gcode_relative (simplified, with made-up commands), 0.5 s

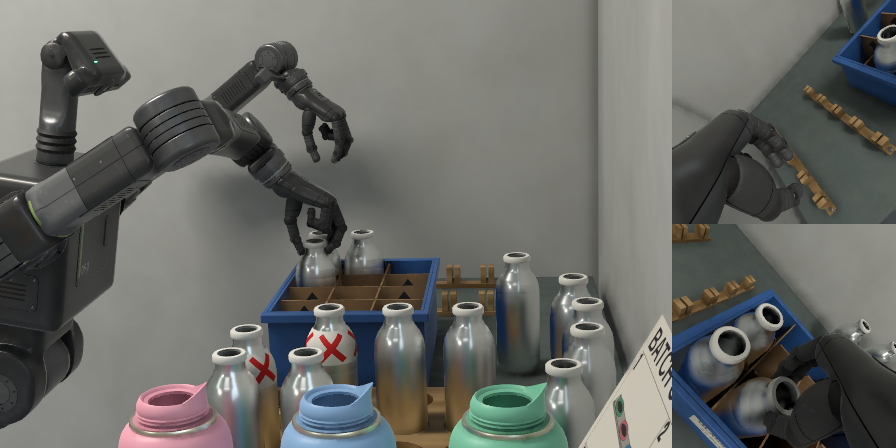R 478 79 953, 3 -1 -100, 97 26 2, 30, tips 16 23 124, 24 67 125, 6 67 125, -10 42 56, -22 42 51. L 450 441 1053, 0 0 -100, -96 26 0, 26, tips 15 -27 124, 21 -68 126, 4 -67 125, -9 -33 67, -20 -33 62. Base. Camera 778 -1748 1384, -14 97 -21, 99 13 -5

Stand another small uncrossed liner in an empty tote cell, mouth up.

T1 G91 G1 X-0.1 Y-0.4 Z-0.4 A0.0 B0.0 C0.0 S53.5
T1 M100 (thumb) -5.1 -29.3 1.7
T1 M100 (index) -0.6 17.4 2.9
T1 M100 (middle) 0.4 13.2 2.8
T1 M100 (ring) 0.4 1.1 -0.7
T2 G91 G1 X0.0 Y0.0 Z0.0 A0.0 B0.0 C0.0 S25.2
